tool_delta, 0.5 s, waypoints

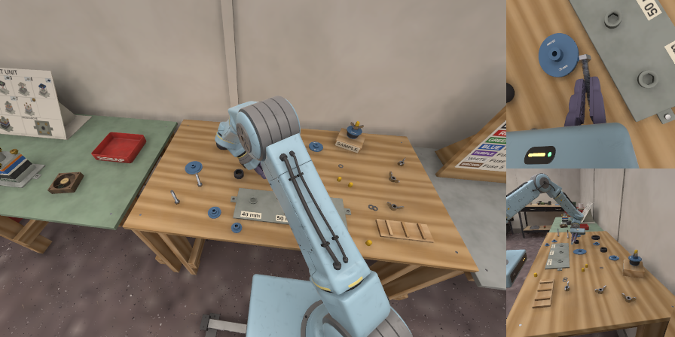R 42 595 485, 62 73 -28, -44 3 -90, 8. Base. Camera 653, 0 76 66, 100 0 0

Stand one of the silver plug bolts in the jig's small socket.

R513538486499436534492 B500500500
